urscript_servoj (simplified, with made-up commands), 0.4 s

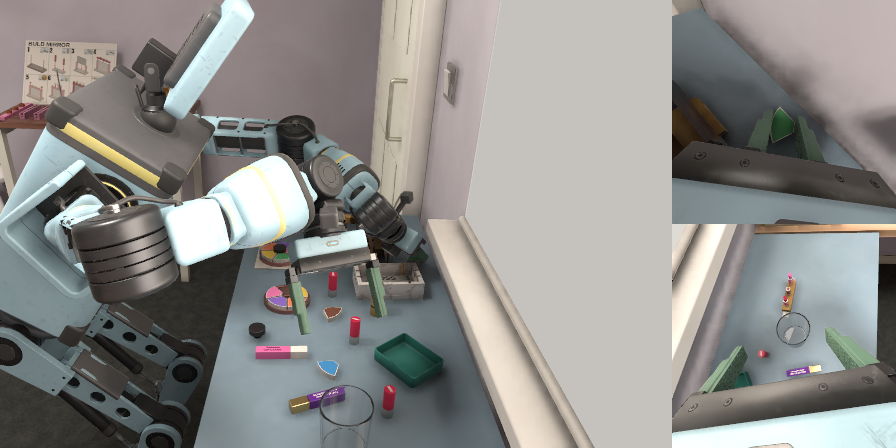R joints 161 58 -116 116 -106 108 116, 506 -418 981, 24 -60 -77, -93 -36 0, 110. L joints 127 -1 -111 61 -122 82 105, 712 71 816, 57 42 -70, 59 -81 0, 31. Torso joints 300. Base. Camera 457 -1061 1450, 4 90 -44, 100 -3 4
right: servoj([2.8026, 1.0172, -2.0183, 2.0177, -1.8498, 1.8827, 2.0294])
right: rq_move(1)
left: servoj([2.2245, -0.0090, -1.9430, 1.0622, -2.1268, 1.4294, 1.8388])
left: rq_move(183)
set_torso([0.300])
set_base([0.000, 0.000, 0.0000])

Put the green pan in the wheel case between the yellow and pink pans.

right: servoj([2.8060, 1.0172, -2.0163, 2.0179, -1.8479, 1.8856, 2.0285])
left: servoj([2.3491, 0.0711, -1.9386, 1.3199, -2.0964, 1.4829, 1.8838])
left: rq_move(191)
set_torso([0.298])
